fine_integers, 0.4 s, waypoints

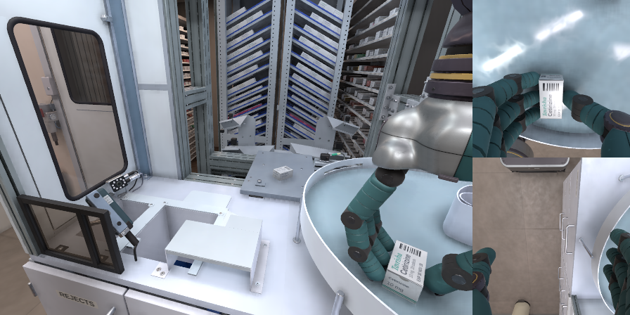R 640 127 300, 0 0 -100, 0 100 0, 202, tips 0 -119 232, 37 116 235, 0 116 235, -37 116 235. L 565 444 188, 0 -1 -100, 88 -47 0, 37, tips 0 34 232, 37 -32 234, 0 -32 235, -37 -32 234. Camera 382 153 449, -23 89 -38, 97 25 0
64030,12670,29953,-6,-31395,31,20170,0,-11903,23208,3685,11637,23472,0,11637,23472,-3685,11637,23471,56525,44376,18811,26892,16148,-29,3735,0,3386,23154,3685,-3196,23445,0,-3178,23450,-3685,-3169,23447

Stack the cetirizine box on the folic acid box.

64078,12680,29953,-6,-31405,14,20170,0,-11900,23209,3685,11633,23473,0,11633,23473,-3685,11633,23473,56627,44389,19501,26893,16149,-30,1997,0,2169,22815,3685,-2596,23245,0,-2578,23250,-3685,-2569,23247
